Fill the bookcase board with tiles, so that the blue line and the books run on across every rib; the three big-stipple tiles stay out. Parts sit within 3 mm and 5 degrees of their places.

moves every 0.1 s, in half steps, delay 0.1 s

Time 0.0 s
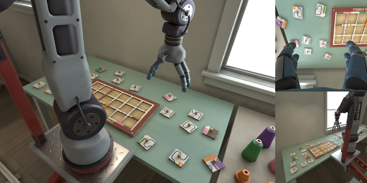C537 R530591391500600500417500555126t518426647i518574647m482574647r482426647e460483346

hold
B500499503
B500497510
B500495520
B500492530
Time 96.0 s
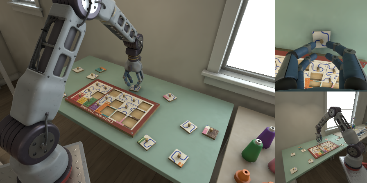C537 R495638457500600500592500461024t518480646i518520647m482519646r482481646e455521391

R503530500t500505500i500495500m500495500r500504500
R501532499i500495500r500505500
R501520499t500505500i500495500m500495500r500505500
R500510500t500505500i500495500m500495500r500505500
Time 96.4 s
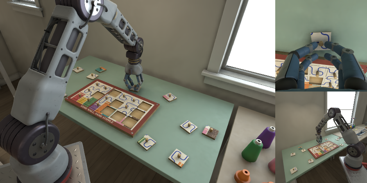C537 R495643457500600500592500461015t518485646i518516647m482515646r482484646e456523393

Rt500505500i500495500m500495500r500505500
Rt500505500i500495500m500495500r500505500
Rt500499500i500500499m500495500r500505500
Ri500500499m500495500r500505500
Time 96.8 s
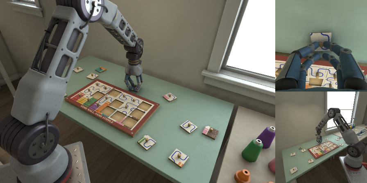C537 R495644457500600500592500461009t518488647i518513648m482510647r482490647e457523393

Rm500495500r500505500
Rt500505498i500494498m500496498r500504498
Rt500511496i500486495m500490494r500510494
Rt500515494i500479491m500483490r500517490
Rt500515493i500479490m500483490r500517490
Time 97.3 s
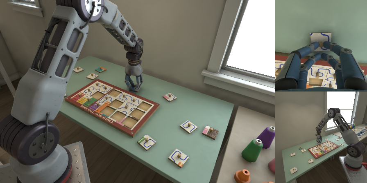C537 R495644457500600500592500461008t518488646i518512646m482506646r482494646e457523393

hold
Rt500514494r500516492
R500498500m500484492
R500486500
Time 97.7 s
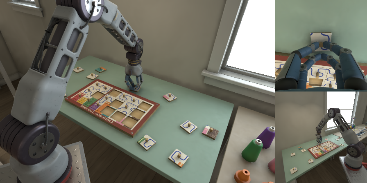C537 R495644457500600500592500461006t518489646i518512646m482505645r482495645e457523393

R500470500501498501500
R503454492501492501500
R508450482500484500500
R514458462499468501500
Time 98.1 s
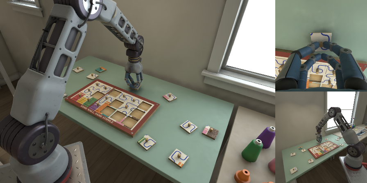C537 R495638457500600500593500463006t518489646i518512646m482505645r482495645e456521391

R523472446498450504500
R532486426496434507500
R537494416494422505500
R539498409493414504500
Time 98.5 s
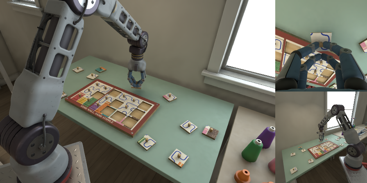C537 R500632446498600499600502495006t518489646i518512646m482505645r482495645e456516383

R539498409493410504500
R537500414491412503500
R534500419493418501500
R526504434494432500500
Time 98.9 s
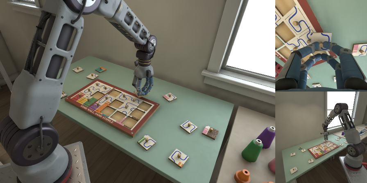C537 R508632428498600492584506553006t518489646i518512646m482505645r482495645e459513376

R522508450494446500500
R512514469496464498500
R508518482497480500500
R502514493
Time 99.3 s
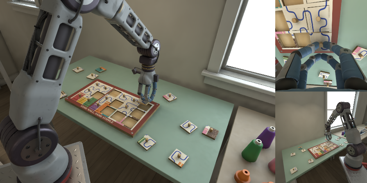C537 R513633417502599489557508582006t518489646i518512646m482505645r482495645e459512372

hold
hold
hold
R501510501500498500500
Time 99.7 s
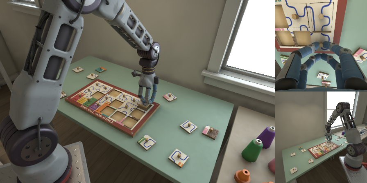C537 R513635416502599488555508583006t518489646i518512646m482505645r482495645e460512372

R503520500
R501522499
R500516500
R500510503
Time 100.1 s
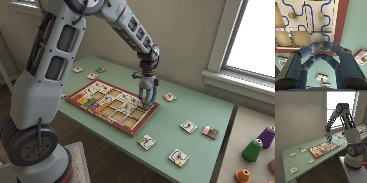C537 R513638416503599488554508584006t518489646i518512646m482505645r482495645e461514373

R498506504
R500508500508500500500
R500512494515500502500
R502512493518500502500
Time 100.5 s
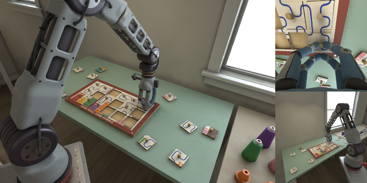C537 R513640416502600492554506584006t518489647i518511646m482505645r482495645e462514373

R500510494514500503500
R502504496508500503500
R501502499504500502500
R500500500
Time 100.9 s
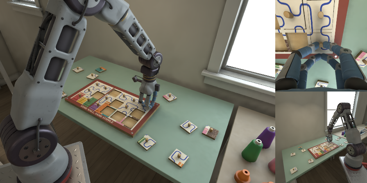C537 R514642415500600500554500584006t518489647i518511646m482505645r482495645e463513370

hold
Rt500511495i500485493m500488494r500512494
Rt500504498i500495498m500496498r500504498
Rt500499500i500501500m500501500r500499500
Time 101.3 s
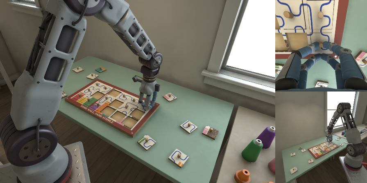C537 R513642415500600501554499584006t518489647i518512646m482505645r482494645e463513370

R500498500
Rt500499500
Rt500499500i500500499m500501500r500499500
Rt500497500i500502500m500503500r500497500
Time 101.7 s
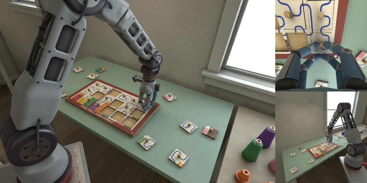C537 R513642415500600501554499584010t518487647i518513647m482507646r482493646e463513370

R500498500t500493499i500507499m500509500r500491500
R500494500t500493500i500508501m500511501r500489501
R500484500t500496500i500506500
R501476501i500502501m500506501r500494501
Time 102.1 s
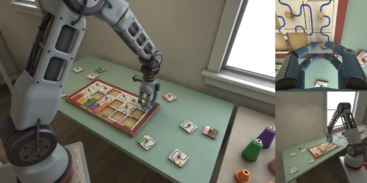C537 R513641415500600501554499584023t518480646i518519646m482516646r482484646e463513370

R508476506500504500500
R518482511500508500500
R537488520500514500500
R557492532500518500500
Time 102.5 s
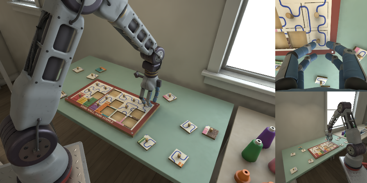C537 R516636417500600501557499582024t518480647i518520647m482519647r482480647e462512369

R576498544500526500500
R587500550500530500500
R593502553500532500500
R590500553500532500500
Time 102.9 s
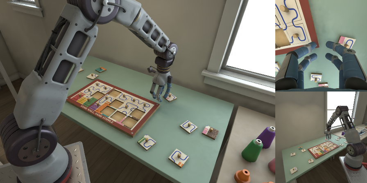C537 R532636426500600500571500570024t518480647i518520647m482519647r482480647e470519374

R578504545500528500500
R561508536500520500500
R537512523500512497500
R521514513500508497500
